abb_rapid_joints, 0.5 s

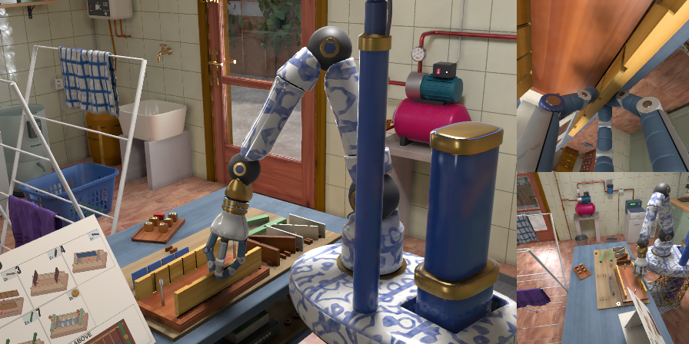R joints -4 15 43 140 11 16 -158, 270 283 87, 0 33 -94, -98 -20 -7, 7, tips 0 -16 147, 6 7 144, -6 7 144. Torso joints 508. Base. Camera -812 1000 785, 75 -58 -33, -62 -78 -2
MoveAbsJ [-3.5,15.4,43.3,139.6,11.3,15.7,-158.4], vmax, fine, tool0;
g_MoveTo 6.8;
Set_thumb [0.0,-15.5,146.7];
Set_index [6.1,7.0,143.6];
Set_middle [-6.3,7.0,143.8];
Set_torso [508.0];
Set_base [0.0,0.0,0.0];

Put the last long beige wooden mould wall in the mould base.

MoveAbsJ [-4.7,17.3,43.0,139.7,3.2,14.0,-150.4], vmax, fine, tool0;
g_MoveTo 0.0;
Set_thumb [0.0,-1.9,139.8];
Set_index [-2.3,-0.7,137.7];
Set_middle [2.1,-0.7,137.8];
